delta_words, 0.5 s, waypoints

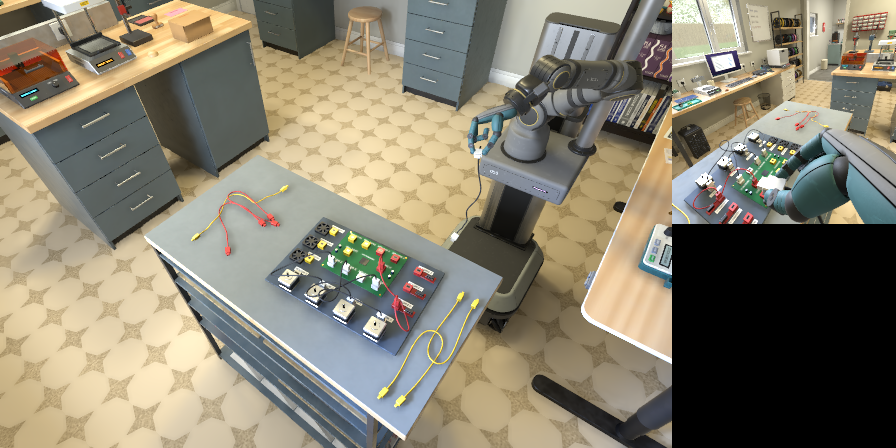R 300 576 749, -25 67 -70, -91 10 41, 4, tips 13 30 104, 12 55 106, 5 37 52. Base. Camera 1758, -4 73 68, 100 5 0

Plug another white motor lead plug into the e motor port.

R left 26 up 120 near 6 cw 3 tipright 2 close 4t502517493i503482494m500500500 B500500500
